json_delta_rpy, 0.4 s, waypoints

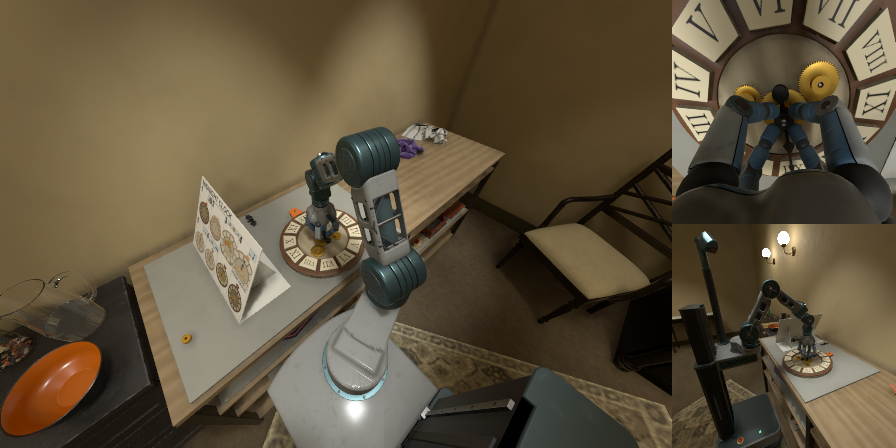R 468 -219 883, 0 0 -100, 80 61 0, 24, tips 0 -21 157, 21 0 157, 0 21 157, -21 0 157. Base. Head -41 48. Camera 0 112 1566, 51 -44 -74, -65 -76 0

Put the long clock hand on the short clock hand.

{"arm": {"position": {"x": -0.7, "y": 0.6, "z": -0.9}, "rotation": {"roll": -0.1, "pitch": -0.1, "yaw": -0.1}, "grip": 0.18, "thumb": {"thumb_x": 0.0, "thumb_y": -3.4, "thumb_z": 0.0}, "index": {"index_x": 3.3, "index_y": 0.0, "index_z": 0.0}, "middle": {"middle_x": 0.0, "middle_y": 3.3, "middle_z": 0.1}, "ring": {"ring_x": -3.3, "ring_y": 0.0, "ring_z": 0.1}}}
